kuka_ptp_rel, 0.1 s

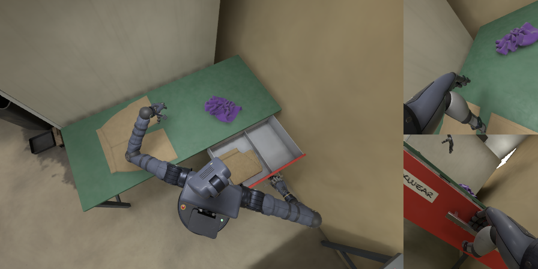R joints 3 84 -75 81 -144 -67 -163, 301 -433 724, 43 45 -78, 54 56 63, 36, tips 15 21 124, 21 72 125, 4 72 125, -13 73 121, -27 76 109. L joints 16 68 25 115 73 -101 15, 432 460 1077, 0 0 -100, -100 0 0, 96, tips 15 12 123, 21 -106 124, 4 -106 125, -13 -107 122, -28 -104 102. Torso joints 655. Base. Camera -65 38 2183, 37 10 -92, 30 -95 1

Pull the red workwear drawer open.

R: PTP_REL {A1 -0.14, A2 0.28, A3 -0.07, A4 0.04, A5 0.10, A6 -0.30, A7 -0.03}
R: GRIP(38.4)
